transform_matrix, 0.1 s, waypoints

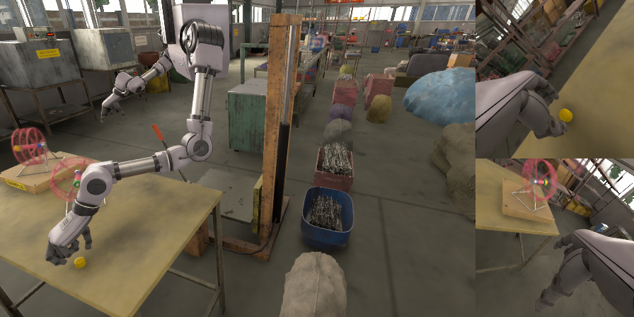R 378 -440 146, 0 0 -100, 100 0 0, 71, tips 15 -12 123, 26 104 124, 5 44 74, -11 40 67, -27 38 60. L 544 420 54, 0 0 -100, -96 -29 0, 49, tips 14 -15 124, 23 -79 126, 5 -79 125, -11 -40 66, -27 -38 59. Base. Camera 343 1063 625, -39 -78 -49, -89 45 -1
right matrix: 0.000 1.000 0.000 0.378 1.000 0.000 0.000 -0.440 0.000 0.000 -1.000 0.146; gripper: 0.071; thumb: 0.015 -0.012 0.123; index: 0.026 0.104 0.124; middle: 0.005 0.044 0.074; ring: -0.011 0.040 0.067; little: -0.027 0.038 0.060
left matrix: 0.289 -0.957 0.003 0.544 -0.957 -0.289 0.005 0.420 -0.004 -0.005 -1.000 0.054; gripper: 0.049; thumb: 0.014 -0.015 0.124; index: 0.023 -0.079 0.126; middle: 0.005 -0.079 0.125; ring: -0.011 -0.040 0.066; little: -0.027 -0.038 0.059
base: 0.000 0.000 0.000

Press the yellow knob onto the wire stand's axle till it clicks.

right gripper: 0.072; index: 0.026 0.105 0.124
left matrix: 0.290 -0.957 0.000 0.544 -0.957 -0.290 0.001 0.419 -0.001 -0.001 -1.000 0.055; thumb: 0.015 -0.015 0.124; middle: 0.005 -0.079 0.126; ring: -0.011 -0.040 0.065
